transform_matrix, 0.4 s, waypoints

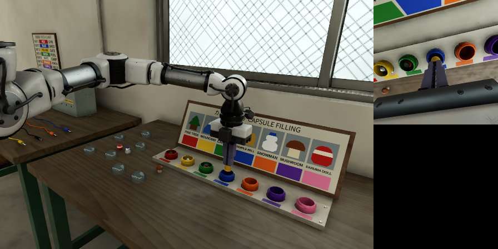R 739 -225 72, 1 0 -100, 2 -100 0, 5. Base. Camera 137 -526 416, 75 58 -33, 62 -79 2
matrix: 1.000 0.022 0.006 0.739 0.022 -1.000 -0.004 -0.225 0.006 0.004 -1.000 0.072; gripper: 0.005
base: 0.000 0.000 0.000

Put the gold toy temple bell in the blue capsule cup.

matrix: 1.000 0.022 0.009 0.739 0.022 -1.000 -0.007 -0.225 0.009 0.007 -1.000 0.066; gripper: 0.006
